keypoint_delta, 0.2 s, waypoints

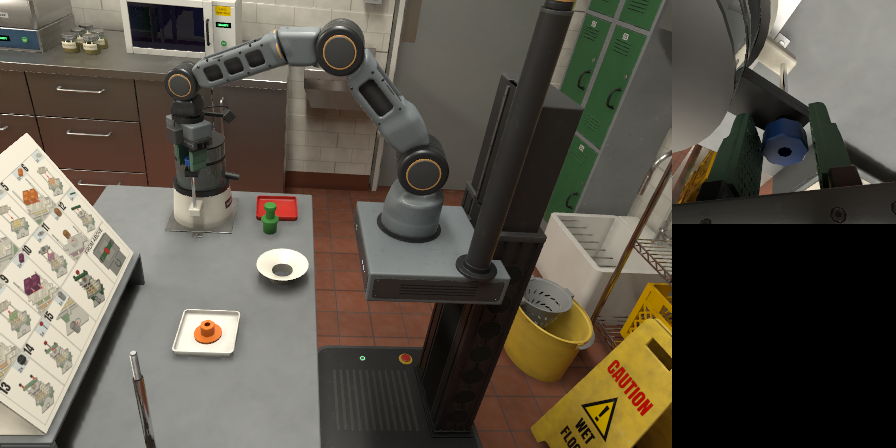R -290 523 1034, 1 100 -1, 78 -1 -63, 37. Base. Camera 1555, 5 54 84, 100 -9 0

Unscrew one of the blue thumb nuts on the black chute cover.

R501500500520500517476500483 B500500500
